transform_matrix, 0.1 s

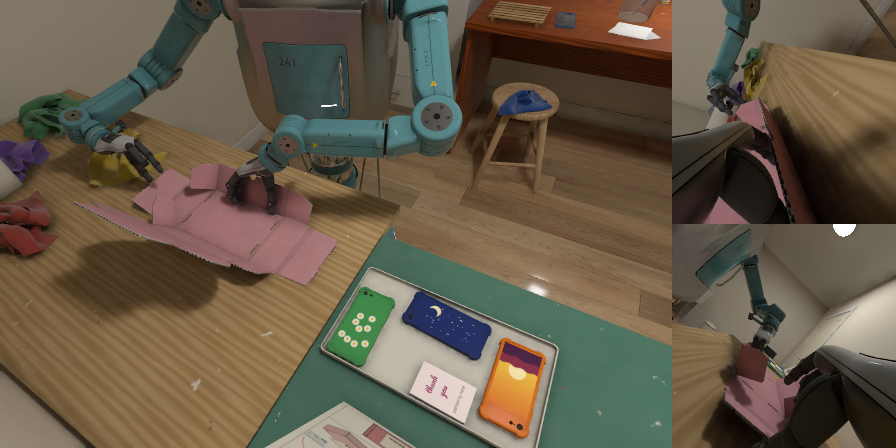R 372 -355 56, 19 59 -78, 24 75 62, 54, tips 15 -1 124, 15 94 126, 6 43 74. L 396 -85 16, 31 -9 -95, 22 98 -2, 84, tips 11 3 124, 17 -96 125, 4 -95 125. Base. Camera 979 289 664, -63 -19 -75, -22 97 -6
right matrix: -0.952 0.241 0.189 0.372 0.306 0.745 0.593 -0.355 0.002 0.622 -0.783 0.056; gripper: 0.054; thumb: 0.015 -0.001 0.124; index: 0.015 0.094 0.126; middle: 0.006 0.043 0.074
left matrix: -0.925 0.221 0.310 0.396 0.202 0.975 -0.091 -0.085 -0.323 -0.021 -0.946 0.016; gripper: 0.084; thumb: 0.011 0.003 0.124; index: 0.017 -0.096 0.125; middle: 0.004 -0.095 0.125
base: 0.000 0.000 0.000

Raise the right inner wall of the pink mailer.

right matrix: -0.955 0.218 0.202 0.383 0.297 0.687 0.663 -0.346 0.005 0.693 -0.721 0.051; index: 0.015 0.094 0.125
left matrix: -0.928 0.220 0.299 0.396 0.212 0.975 -0.062 -0.081 -0.306 0.005 -0.952 -0.003; gripper: 0.082; thumb: 0.015 0.001 0.125; index: 0.021 -0.095 0.126; middle: 0.004 -0.096 0.125
